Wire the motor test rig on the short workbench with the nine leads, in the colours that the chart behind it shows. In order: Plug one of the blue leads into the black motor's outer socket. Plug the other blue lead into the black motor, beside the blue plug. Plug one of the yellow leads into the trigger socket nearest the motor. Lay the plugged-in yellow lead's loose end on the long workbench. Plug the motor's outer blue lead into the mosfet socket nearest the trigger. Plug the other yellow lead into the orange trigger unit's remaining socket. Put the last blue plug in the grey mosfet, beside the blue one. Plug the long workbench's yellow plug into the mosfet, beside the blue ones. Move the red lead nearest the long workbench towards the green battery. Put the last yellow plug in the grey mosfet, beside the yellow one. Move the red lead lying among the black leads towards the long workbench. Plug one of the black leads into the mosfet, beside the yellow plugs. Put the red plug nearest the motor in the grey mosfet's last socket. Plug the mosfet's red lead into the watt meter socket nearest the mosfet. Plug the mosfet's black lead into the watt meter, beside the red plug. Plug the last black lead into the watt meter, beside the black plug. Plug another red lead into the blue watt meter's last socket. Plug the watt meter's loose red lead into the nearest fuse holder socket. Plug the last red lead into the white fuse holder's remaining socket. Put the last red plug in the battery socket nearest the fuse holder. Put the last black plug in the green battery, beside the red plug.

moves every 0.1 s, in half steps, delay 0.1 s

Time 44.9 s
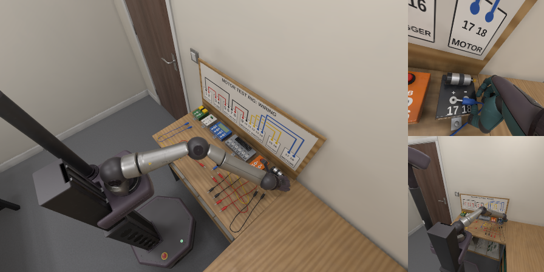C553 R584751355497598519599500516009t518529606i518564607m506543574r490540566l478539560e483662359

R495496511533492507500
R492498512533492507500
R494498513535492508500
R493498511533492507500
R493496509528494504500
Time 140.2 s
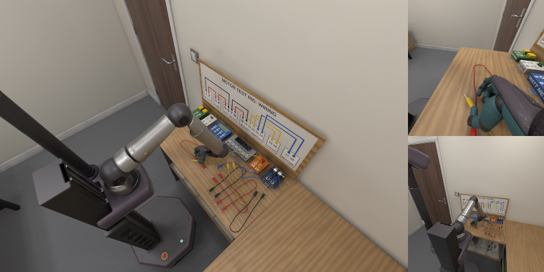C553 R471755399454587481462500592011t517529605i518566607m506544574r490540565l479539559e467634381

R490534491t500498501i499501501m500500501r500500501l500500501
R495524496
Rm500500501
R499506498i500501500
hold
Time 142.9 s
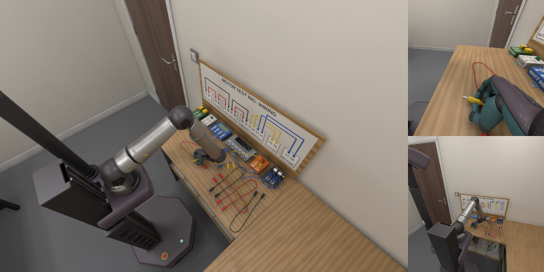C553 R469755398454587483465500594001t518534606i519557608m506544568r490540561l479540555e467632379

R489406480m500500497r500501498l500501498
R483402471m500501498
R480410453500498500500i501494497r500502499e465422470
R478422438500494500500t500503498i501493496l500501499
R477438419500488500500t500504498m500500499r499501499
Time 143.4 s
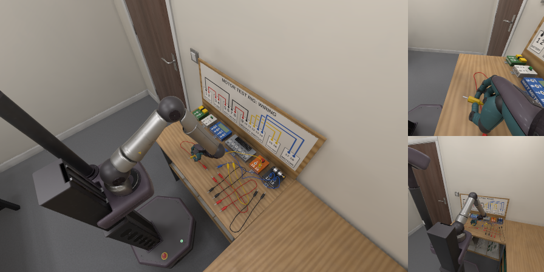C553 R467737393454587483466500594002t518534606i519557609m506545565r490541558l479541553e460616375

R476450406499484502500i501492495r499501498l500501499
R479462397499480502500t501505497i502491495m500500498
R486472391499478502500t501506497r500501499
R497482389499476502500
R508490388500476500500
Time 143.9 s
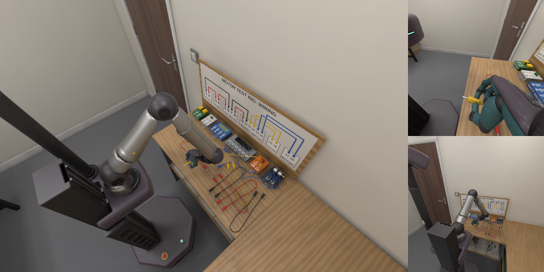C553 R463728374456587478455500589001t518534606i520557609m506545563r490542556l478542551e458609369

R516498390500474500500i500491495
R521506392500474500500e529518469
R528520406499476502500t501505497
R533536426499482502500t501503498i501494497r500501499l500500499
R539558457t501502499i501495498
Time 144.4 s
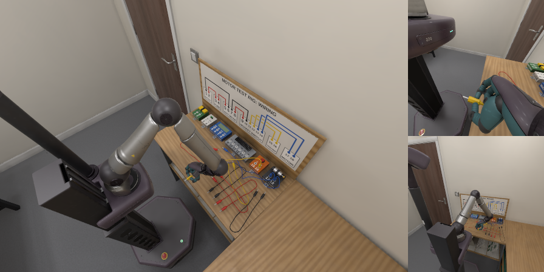C553 R467729353460587471441499580001t518534606i519557608m506545563r490543556l478542551e464613363

R541574486t500502499m500500501r500500501l501500500
R536582518498502499500m500500502l501499501
R530582541499508498500l501499502
R520576562501514498500
R511570572501518498500t501503498i501493496
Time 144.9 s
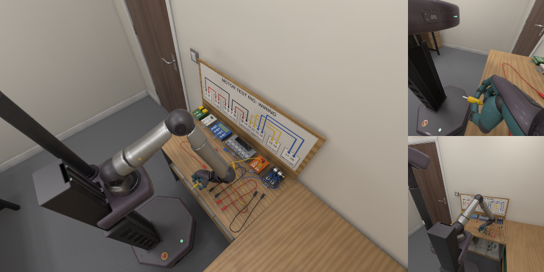C553 R475744353460587470440500580002t518534606i519557609m506545564r490543557l479541552e472628365

R505564566501518498500t501504498m500500499r500500499l500501499e518548509
R502560552501514498500t500505497i501492495
R499550533t500506497i501491495
R500538516
R498526508500502500500t500504498i501493496m500501499
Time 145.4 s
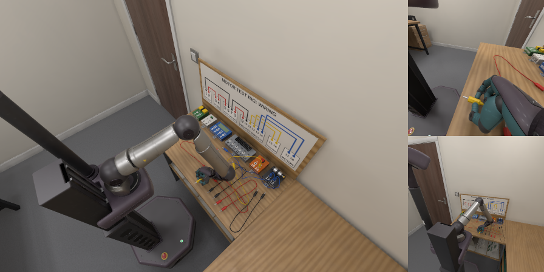C553 R476756364457587474448500585001t518534606i518557609m506545563r490543557l478542551e475637367

R499516502t500502499i501495498
Rm500500501
Ri501495497r500500501l500499501
Rm500499502
hold
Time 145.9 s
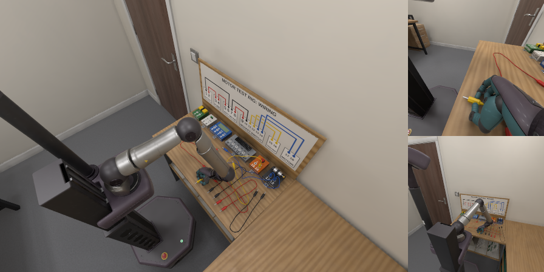C553 R476759365457587474448500586002t518534606i518557609m506545564r490543557l478541552e476639367

hold
R498490499
R498480499
R497462497
R494444492
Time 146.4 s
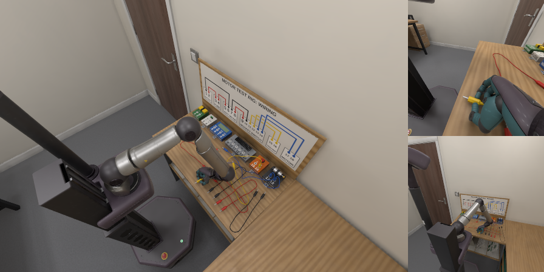C553 R476756365457587474448500586002t518534606i518557609m506544565r490543558l478541552e475636367

R486424484500498500500
R480408474502494501500
R474402458500492500500e463416484
R473402441500488500500
R478416421500484500500
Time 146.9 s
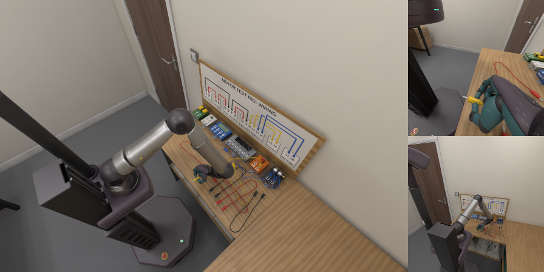C553 R473739359459587473445500584002t518534606i518557609m506544565r490543558l478541552e469622365

R485434405499478502500
R493452388499474502500t500503498i501494497e490480483
R500464378499470502500t501504497i502493496m500500499r500500499l501501499e498502506
R506472371500470500500t501505497i502492496e505522528
R514478373500468500500i502491495m500501498e513542543
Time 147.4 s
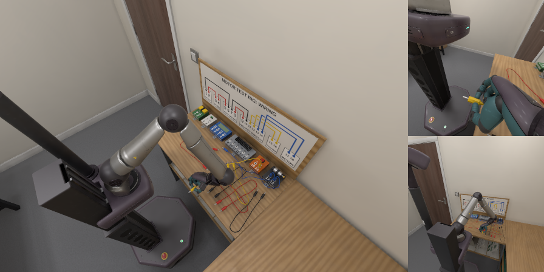C553 R472729337464587467432500573001t518534606i519557609m506544564r490543557l478542551e466617363

R529486379500466500500t500506497e522564548
R544494384498464501500r499501499e529582545
R559502390498464501500e535598541
R571508393498464499500t501506497e537610531
R576512396498462499500e537608516
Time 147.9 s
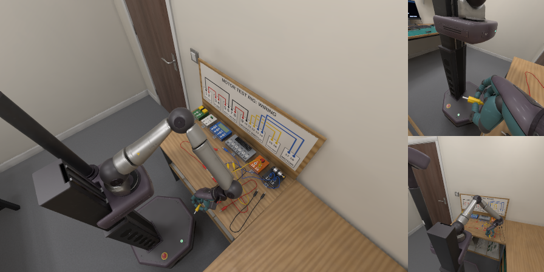C553 R481728313472587459417499555002t518534606i520557609m506545563r489543556l478542551e472632371

R579516399498460499500e534604503
R582522404498456499500e533604494
R584530411500452500500e527604493
R590540421500446500500e521604493
R594548430500442500500e514608495
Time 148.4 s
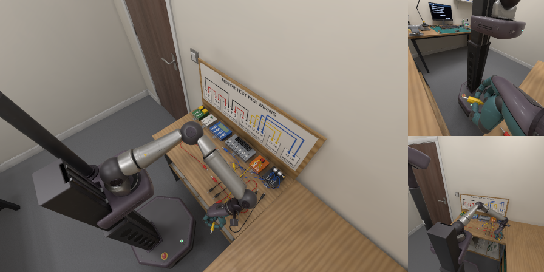C553 R499733294485587453404499528002t518534606i520557609m506545563r489543556l478542551e478653370

R596556439501442498500e511602491
R596560443499444498500
R595568456499452498500
R592574467499460498500
R580578480501472498500
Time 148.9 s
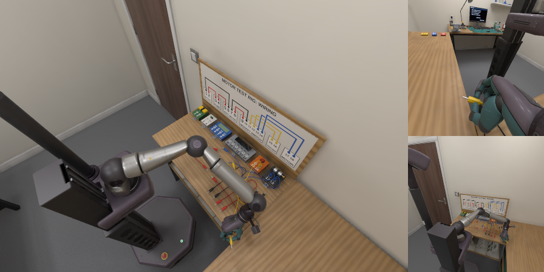C553 R519745284503587450400499492002t518534606i520557609m506545563r489543556l478542551e481671365

R563576490
R540564497501492498500
R521550500
R508532500t501505498i500492496
R502518501t501502499i500494497
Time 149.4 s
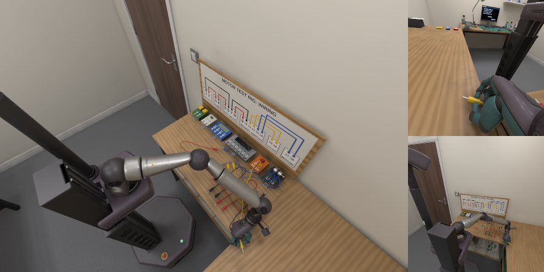C553 R528758282506587451401499485002t518534606i519557609m506545563r489543556l478542551e482681356

Ri500495498m500500501r500499500
Rr500499501l500499501
Ri501495497m500499502
hold
hold
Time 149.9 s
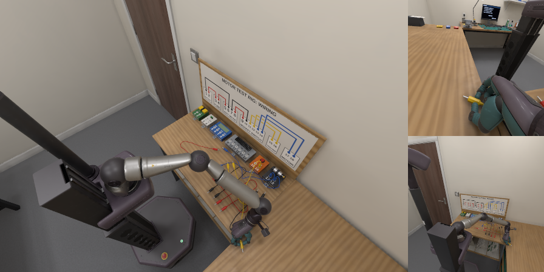C553 R528759282507587451401499485002t519534606i518557609m506544564r490542557l478541552e482681356

hold
Rt500502499r500500501
Rt500501499i500498499
Rt500499500i500501500r500500499
Rt500497500i500502500r500500499
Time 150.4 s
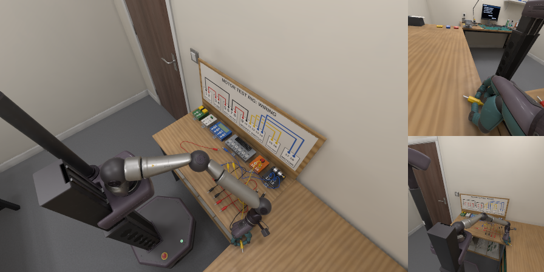C553 R528759282507587451401499485003t518533606i518558609m506544565r490542558l478541552e482681356

Rt500495501i500504499
Rt499494501i499508499m500499503r500500502l500500502
Rt499496500i499506499m500499506r500499504l500499504
Rt499500499m500500506l500499503
Rt500502499m500500506
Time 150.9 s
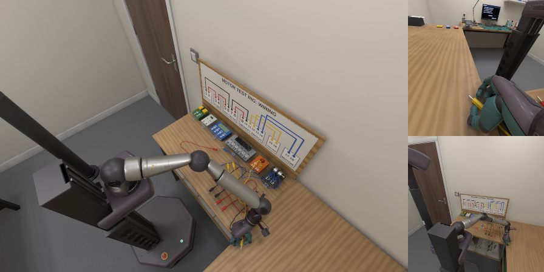C553 R528759282507587451401499485012t518527607i517565608m506543570r490541561l478540555e482681356

R498494499i500499500r500500502l501500502
R498486499m500500503r500500502
R498472499r500500502e494496513
R498456501r500500502l500500502e497490518
R498450501r500500502
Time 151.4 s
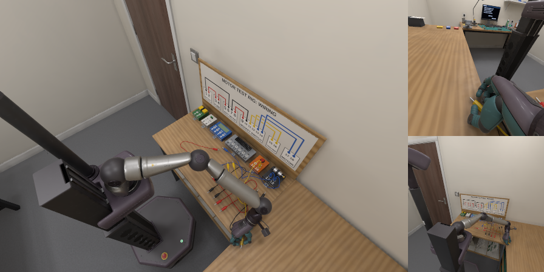C553 R528755282507587451401499485010t518529606i517565608m506543574r490541563l478540557e482681357

R498454501
R498464499l501500501
R496476499r500499501
Rl501499501
Rr500499501
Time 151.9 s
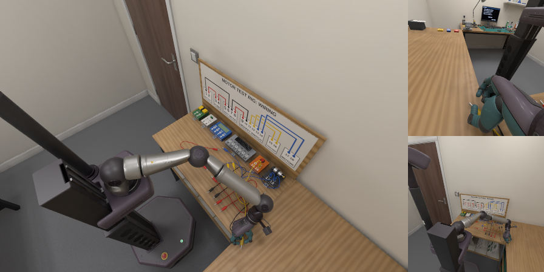C553 R528749282507587451401500485010t518529606i517565608m506543574r490541565l479540559e482677360

hold
hold
R497488512500508500500
R496474528500516500500
R493456556500530500500
R490444582500542500500
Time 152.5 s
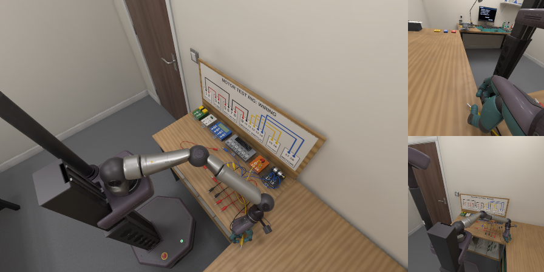C553 R528746286503587451400499492010t518529606i517565608m506543574r490540566l479539560e482676360

R487440608500550500500
R485444624500552500500
R484452635500548500500
R483460638500546500500
R482468640500544500500
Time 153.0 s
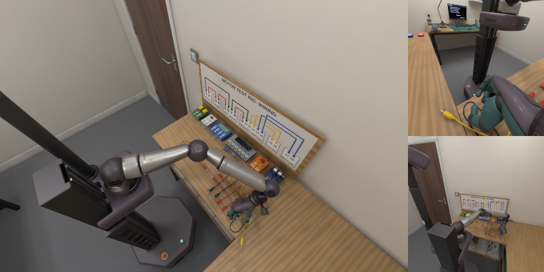C553 R525736310488587452403500525010t518529606i517565608m506543574r490540566l479539560e481669364

R482474642502544501500e490464528
R480478642502542501500
R481482644502542501500
R481488646500542500500e493442511
R481490646500542500500e495448509
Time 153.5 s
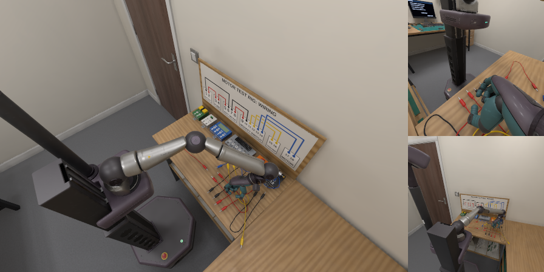C553 R521732338474587457414500552010t518529606i517565608m506543574r490540566l479539560e479661370

R481494644502542501500
R482496642502540501500
R480500640502538501500
R481504638502532501500
R481508632500524500500
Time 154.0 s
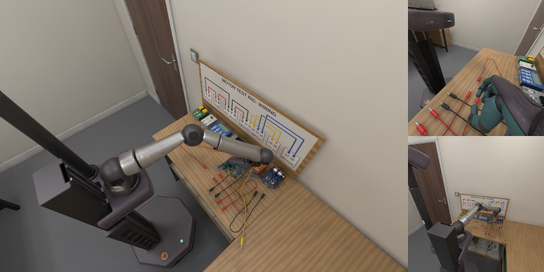C553 R517731367464587466431500572010t518529606i517565608m506543574r490540566l479539560e476655375

R482512626
R484516612501508498500
R487518594
R488516565
R492512543
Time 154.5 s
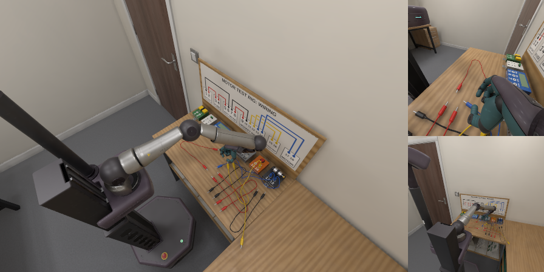C553 R514734389462587468436500577010t518529606i517565608m506543574r490540566l479539560e473658381

R494506523502500501500
hold
hold
R498500499
hold
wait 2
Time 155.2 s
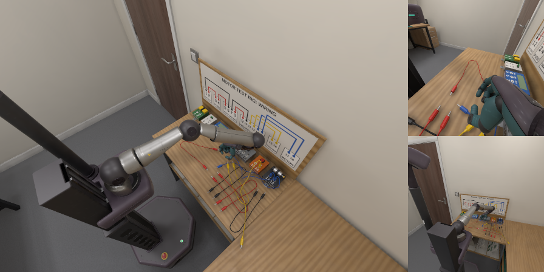C553 R514736392462587469436500577010t518529606i517565608m506543574r490540566l479539560e473659382

R495508495
R492522492
R485544488
R480560482
R475574479500498500500
R473578478
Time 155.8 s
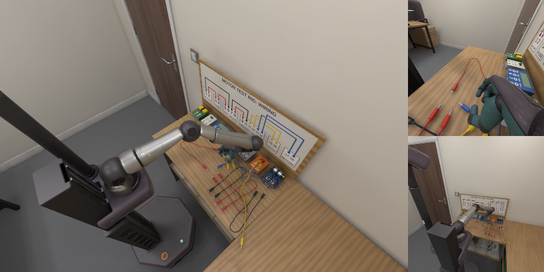C553 R512743390462587469436499577010t518529606i517565608m506543574r490540566l479539560e473662383

R476576481
R481568485
R488556491
R493544494
R497530497
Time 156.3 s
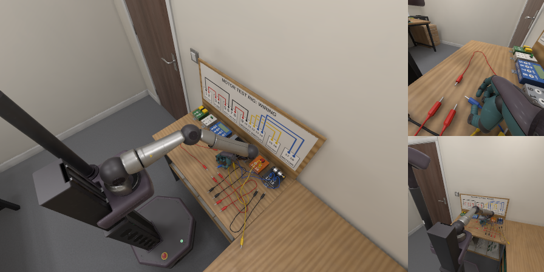C553 R508757387462587468435499576010t518529606i517565608m506543574r490540566l479539560e473670383

R499518498
hold
hold
hold
Rt499505500i500495500
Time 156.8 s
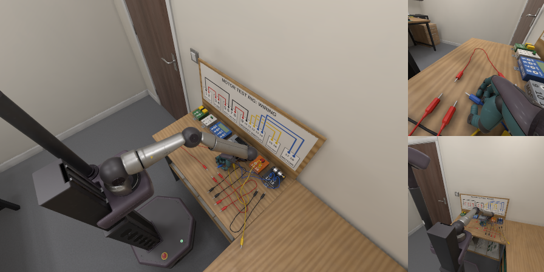C553 R508759387462587468435499576009t518529606i518564608m506543574r490540566l479539560e473672382

hold
hold
Ri500495500
Ri500498500
Rt499499499i500498499
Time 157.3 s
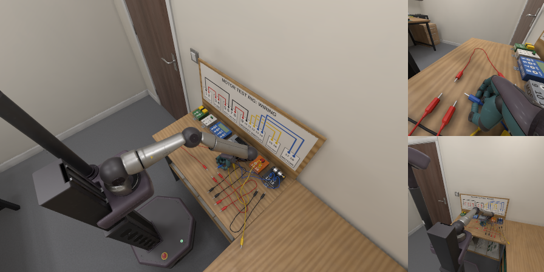C553 R508759387462587468435499576003t518533606i518559608m506543574r490540566l479539560e473672382

Rt500502498i501496498m500500497r500500497l500500498
Rt500505497i501494497l501500497
Rm500500497r500500497
R499492498t500506498i501493498m500500497r500500497l501501497
R499482498m500500497r500500497
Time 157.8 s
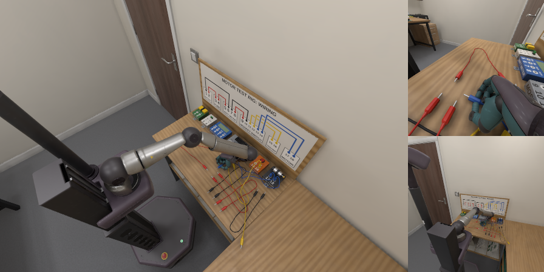C553 R508760387462587468435499576001t518534605i518558607m507544570r490540562l479539557e473672382

R499468498t501506498m500500497l500500498
R498460499t501504499i501495498m500500497r500500497l500500498
R498464499t501502500i501497499m500500497l500500498
Rm500500497r500501498l500501498
R498488499i500497498m500501498
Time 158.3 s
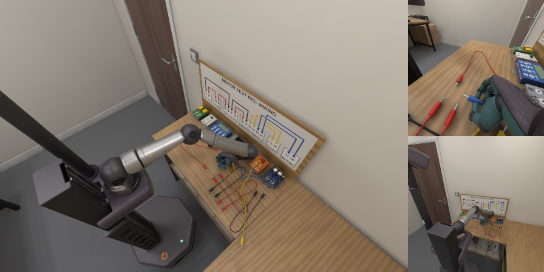C553 R508754387462587468435499576002t518534606i519558608m507544566r490540559l479540553e472667384

Rr500502499l500501499
hold
hold
hold
hold
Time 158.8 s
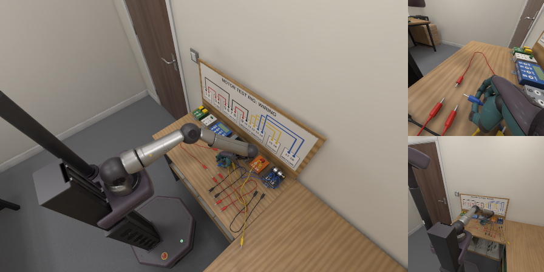C553 R508753387462587468435499576002t518534606i518558608m507545564r490542558l478541552e472666384

hold
hold
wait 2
R502488499506502493500t501504498i501496497m500500501
R506476500511506484500t500505498i501495497m500500499
R518456503522512471500r499501499l500501499e487412511
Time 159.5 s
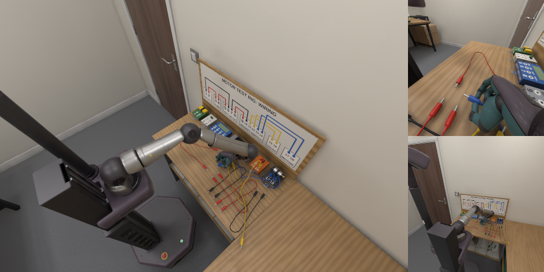C553 R508753387463588469436499577002t518534606i518558608m507545565r490542558l478541552e472664384

R527440507530518458500i501494498e483386508
R541432511537522448500t501505498
R550434514539524442500m500501499r500501499
R560440516537526440500
R566450516536526437500
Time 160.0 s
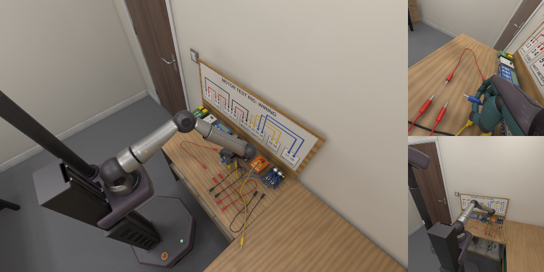C553 R517742390490599493446500584002t518534606i518557608m507545563r490543556l478542551e468641385

R572458518534526437500
R574468518533526434500
R575476521529526433500t501507497i501493496
R575484521527526431500t501508496i502492495
R573492520525526430500t501509496i502491495
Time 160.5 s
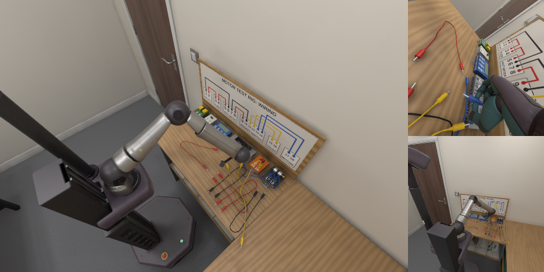C553 R533735396534593514462500593002t518534606i518557608m507546563r490543556l478542551e464629382

R569500519521526429500t501510495i502490494
R563508519520526429500t502511495i502489494e505516505
R555514517517526430500t502512494i502489493
R544518512514524435500t502512495
R535520508510522441500
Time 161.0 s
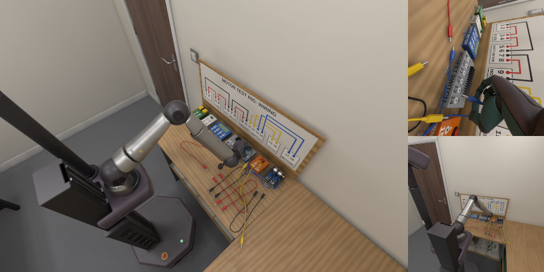C553 R548735400575564516479500598001t518535605i520557608m507546563r490543556l478542551e465631382

R524516504506516454500
R514512504503512466500
Rt501509496i501490495
R502502501501504490500t501506498i500494497r500500499l500500499
Rt501504498i501495497
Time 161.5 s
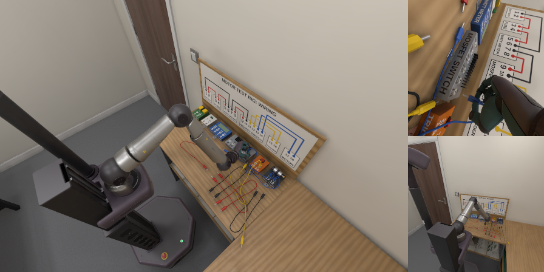C553 R553736401590542510489500599001t518535606i518557608m507546563r490543556l478542551e466638385

hold
R498498499501500498500t501505498
hold
hold
hold
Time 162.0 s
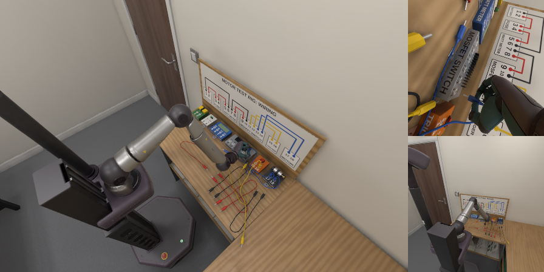C553 R553737401591541509490501599002t519534606i519557608m507546563r490543555l478542550e466638386

hold
hold
hold
hold
hold
